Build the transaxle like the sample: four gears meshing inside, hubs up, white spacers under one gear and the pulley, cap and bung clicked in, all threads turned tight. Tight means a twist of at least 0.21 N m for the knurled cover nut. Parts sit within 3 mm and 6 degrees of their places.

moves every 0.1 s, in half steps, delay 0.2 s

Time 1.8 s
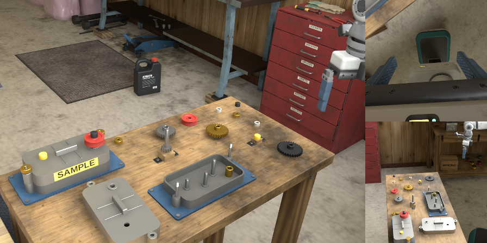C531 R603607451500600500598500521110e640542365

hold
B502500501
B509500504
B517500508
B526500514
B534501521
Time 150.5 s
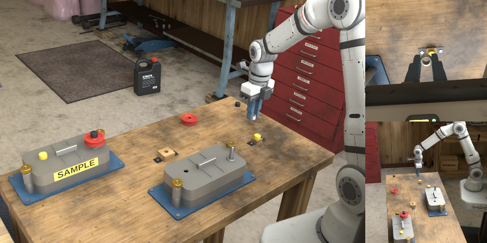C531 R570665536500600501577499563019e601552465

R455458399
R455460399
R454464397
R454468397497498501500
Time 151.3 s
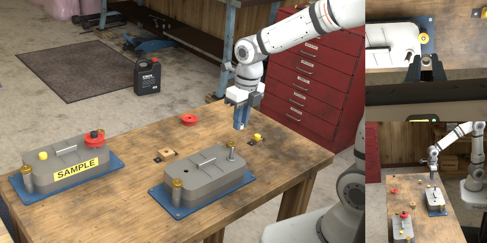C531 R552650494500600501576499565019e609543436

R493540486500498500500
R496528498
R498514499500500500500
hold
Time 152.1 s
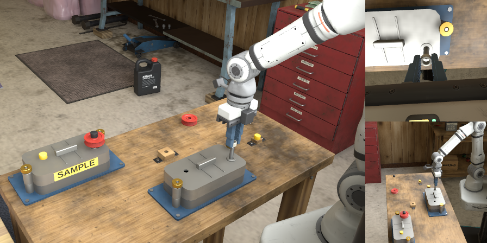C531 R548657484500600500576500565019e606543436

R500504500
R500506500
R500506500
R500506500
R500508500
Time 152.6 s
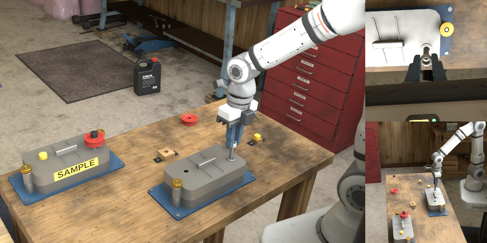C531 R548658484500600500576500565019e606543436

R500508500
R500510500
R500510500
R500512500
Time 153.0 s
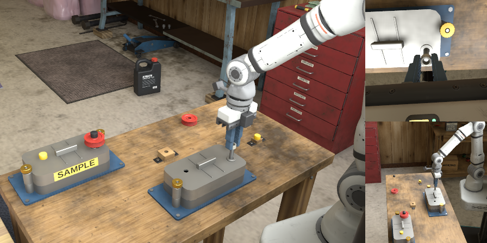C531 R548660484500600500576500565019e605544437

R500512500
R500512500
R500512500
R500512500
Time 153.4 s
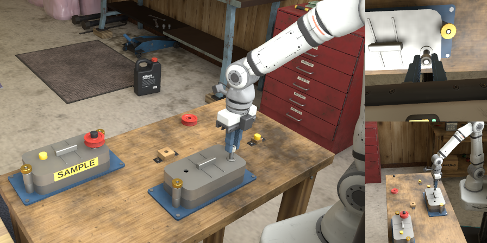C531 R548662484500600500576500565019e604544438

R500510500
R500510500
R500512500
R500512500
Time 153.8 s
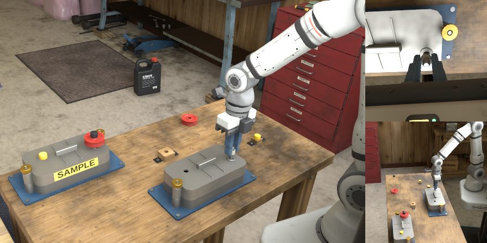C531 R548664484500600500576500565019e603544439

R500512500
R500510500
R500512500
R502512501
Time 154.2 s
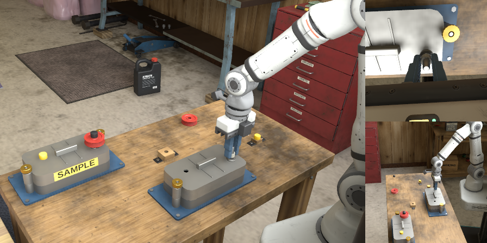C531 R548667484500600500576500565019e601545440

R502510501
R500504500
hold
hold
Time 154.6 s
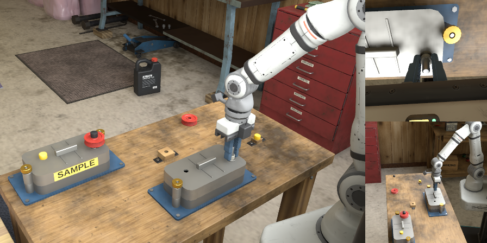C531 R548669484500600500576500565019e600545441

R500500500
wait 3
R500500500500500500540
R500500500500500500540
R500500500500500500540
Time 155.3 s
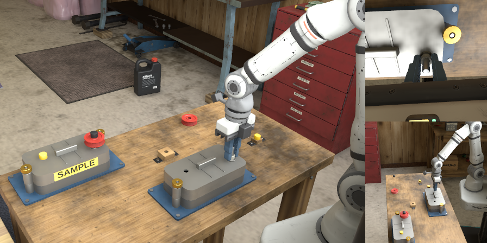C531 R548669484500600500576500565019e600545441

R500500500500500500540
R500500500500500500535
hold
hold
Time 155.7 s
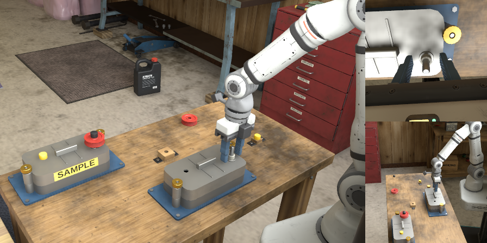C531 R548669484500600500576500565053e600545441

hold
hold
hold
R500492500
R499476502
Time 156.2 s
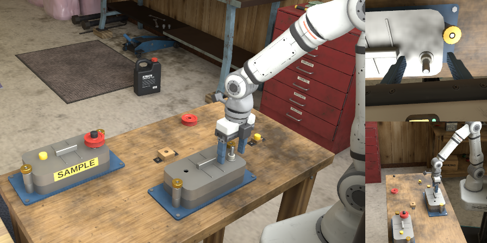C531 R548669484500600500576500565074e600545441

R495460513
R487448536
R478450564
R469470591
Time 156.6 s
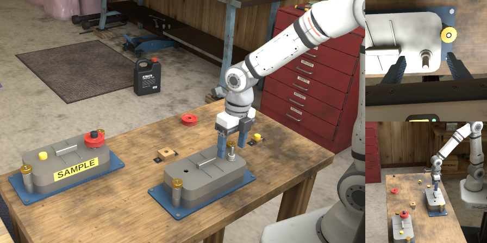C531 R547663486500600500576500565074e602544440

R463492606
R462508612
R462516612
R462522612
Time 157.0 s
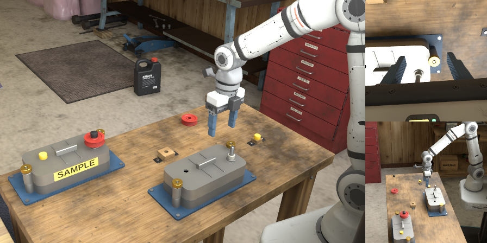C531 R540658505500600500576500565074e597547447

R460526611
R461526609
R461526609
R461530609
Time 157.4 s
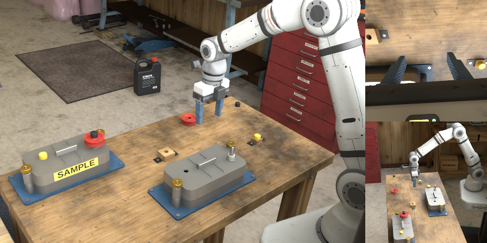C531 R532663528501600499576500565074e586555464

R462534608
R464540602
R469544589
R477546566
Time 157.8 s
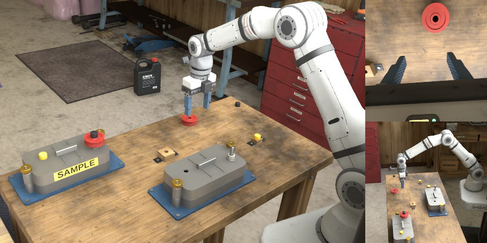C531 R525669550501600499576500565074e577569480

R485540541
R492526518
R498514506
hold
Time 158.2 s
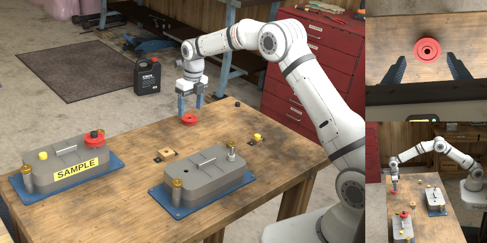C531 R520678562501600500576500565074e571583491

hold
hold
R502516501
R504532502
R502542501
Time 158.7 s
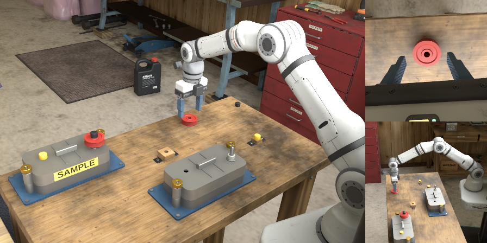C531 R520679562500600500576500565074e571584492

R500536500
R501524498
R501512498
hold
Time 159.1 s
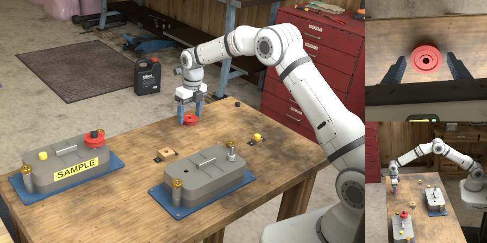C531 R520686563500600500576500565074e570587494

R500502500
hold
hold
R500498500500500500476
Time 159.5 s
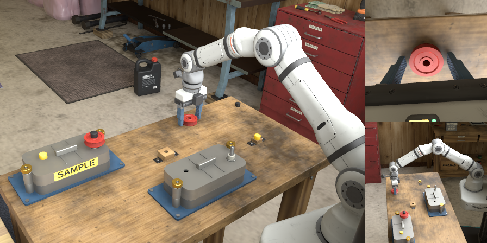C531 R521688562500600500576500565074e569587494

hold
hold
hold
hold
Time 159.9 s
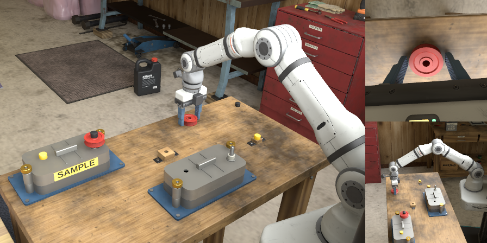C531 R521688562500600500576500565063e569587494

hold
R500496500
R502482496500500500492
R504462491
R511442468
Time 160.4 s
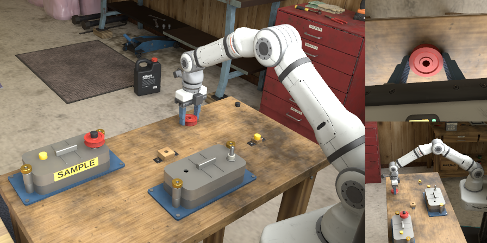C531 R521688562500600500576500565057e569587494

R519432445
R526432422
R531438411
R534446404
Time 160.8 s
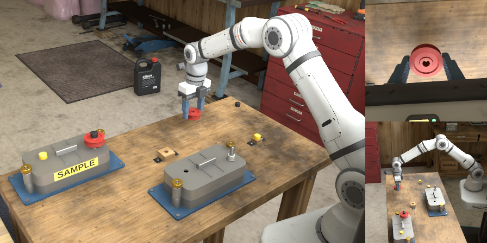C531 R523676555500600501576500565057e573578488

R535450400
R536452398
R536454398
R536456398
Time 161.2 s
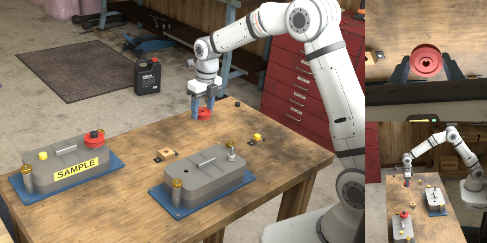C531 R530665535500600501576499565057e581562473

R534458397
R534460397
R535460395
R537464394
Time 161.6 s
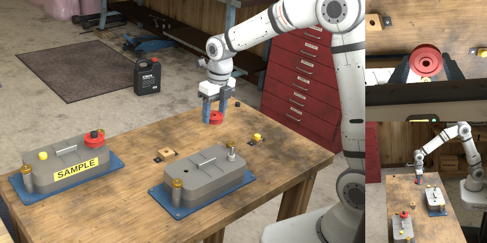C531 R537656514500600501576499565057e591551457

R537472396
R533488405
R527506420
R517528449
